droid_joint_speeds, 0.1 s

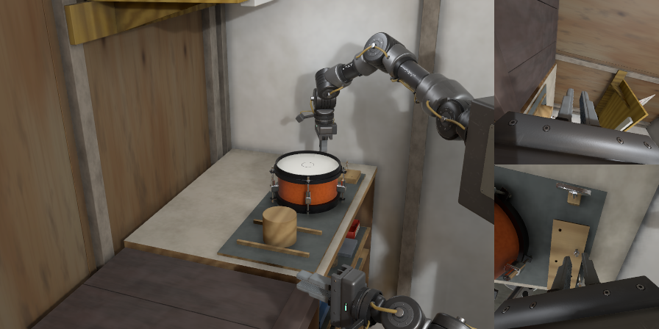R joints 11 110 -69 68 -40 37 -89, 147 -843 84, 0 0 -100, -33 -94 0, 20. L joints 45 24 -53 100 -17 -9 143, 618 -36 189, 51 -86 -2, 1 -1 100, 14. Torso joints 690. Camera 1016 764 821, -31 -87 -39, -94 35 -3

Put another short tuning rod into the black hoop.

[0.00, -0.11, -0.03, -0.06, 0.04, -0.05, 0.05, 0.82, 0.00, 0.00, 0.00, 0.00, 0.00, 0.00, 0.00, 0.88, 0.000]
